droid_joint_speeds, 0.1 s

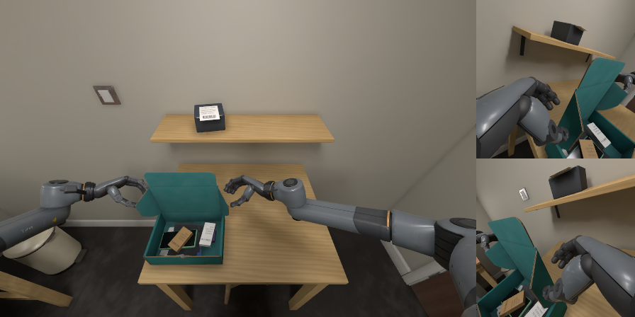R joints 45 54 -78 96 -21 8 144, 525 25 982, -23 78 -59, 95 32 6, 47, tips 17 15 124, 26 78 125, 6 79 125, -15 79 121. L joints 25 77 -61 67 -8 60 125, 524 359 981, -21 -78 -59, -95 30 -5, 47, tips 17 -15 124, 26 -78 125, 6 -78 125, -15 -79 121. Torso joints 759. Base. Head 0 42. Camera 133 0 1521, 74 0 -67, 0 -100 0

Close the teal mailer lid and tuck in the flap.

[0.06, -0.06, -0.06, 0.01, 0.00, -0.09, 0.03, 0.52, 0.000, 0.000, 0.000, 0.000, 0.000, 0.000, 0.000, 0.000, 0.000, 0.000, 0.000, 0.000, -0.04, 0.04, 0.03, 0.18, 0.00, -0.13, 0.01, 0.51, 0.000, 0.000, 0.000, 0.000, 0.000, 0.000, 0.000, 0.000, 0.000, 0.000, 0.000, 0.000, 0.000, 0.000, 0.000, 0.00, 0.00, 0.00]
